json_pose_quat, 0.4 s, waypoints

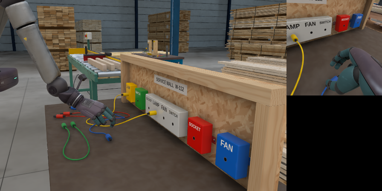R 602 -145 70, 41 34 -84, 79 -60 14, 35, tips 15 22 125, 24 72 125, 6 72 125, -10 40 66, -21 39 59. Base. Camera 701 -1123 412, 4 97 -23, 100 -5 0
{"arm": {"position": [0.602, -0.145, 0.070], "rotation": [0.059, -0.850, -0.445, -0.273], "gripper": 0.035, "thumb": [0.015, 0.022, 0.125], "index": [0.024, 0.072, 0.125], "middle": [0.006, 0.072, 0.125], "ring": [-0.010, 0.040, 0.066], "little": [-0.021, 0.039, 0.059]}, "base": [0.000, 0.000, 0.000]}

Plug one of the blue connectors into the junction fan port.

{"arm": {"position": [0.592, -0.138, 0.069], "rotation": [-0.009, -0.935, -0.219, -0.278], "middle": [0.006, 0.073, 0.125]}}
